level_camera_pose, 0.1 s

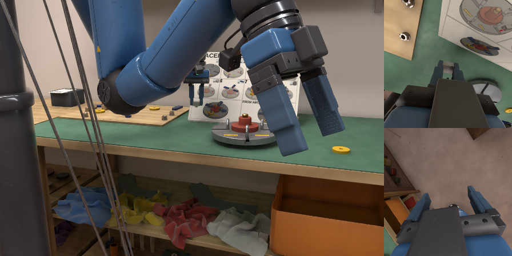R 141 113 393, 33 89 -31, -68 0 -73, 94. L 15 248 1306, -1 100 1, 100 1 -9, 25. Base. Camera 337, 0 26 97, 100 1 0
R535528348533589469432500427094 L504562577499600501600501491025 B500500500

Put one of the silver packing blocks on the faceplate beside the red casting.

L518563567500600501600500492000
